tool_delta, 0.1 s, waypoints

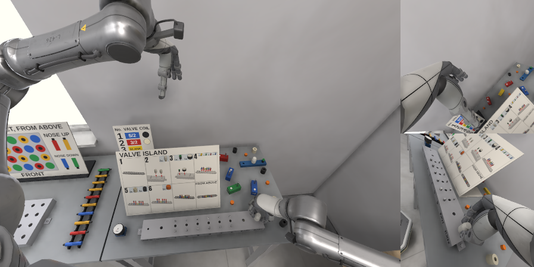R 234 705 256, 0 100 -1, -72 1 69, 17, tips 16 32 134, 26 65 135, 7 65 135, -11 47 60. L -87 228 457, 0 100 0, -18 0 -98, 104, tips 9 10 133, 25 -112 135, 6 -113 135, -11 -113 131. Base. Head 11 43. Camera 768, 0 69 73, 100 0 0

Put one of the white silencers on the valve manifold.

R500499502499499577485t498520494i498492497m500491496r500499500 L499500500500500500500 B500500500
